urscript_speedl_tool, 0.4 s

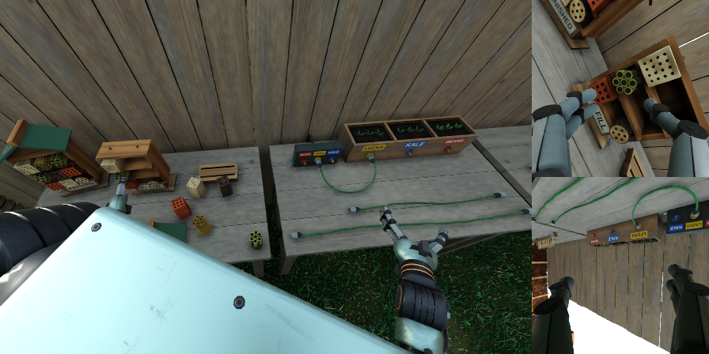R 414 544 214, 45 28 85, -89 7 45, 126, tips 0 -75 146, 12 74 147, -12 74 147. L -556 677 406, -35 29 89, 40 -81 43, 65, tips 0 42 146, 12 -41 147, -12 -41 146. Base. Camera 841, 0 83 56, 100 0 0

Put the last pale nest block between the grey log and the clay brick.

speedl(in_tool([0.000, 0.000, 0.000, 0.00, 0.00, 0.00]), a=5) # right
rq_move(0) # right
set_thumb([0.000, 0.000, 0.000]) # right
set_index([0.000, 0.000, 0.000]) # right
set_middle([0.000, 0.000, 0.000]) # right
speedl(in_tool([-0.060, 0.031, -0.014, 0.28, 0.16, -1.49]), a=5) # left
rq_move(122) # left
set_thumb([0.000, 0.000, 0.000]) # left
set_index([0.000, 0.000, 0.000]) # left
set_middle([0.000, 0.000, 0.000]) # left
set_base([0.000, 0.000, 0.000])
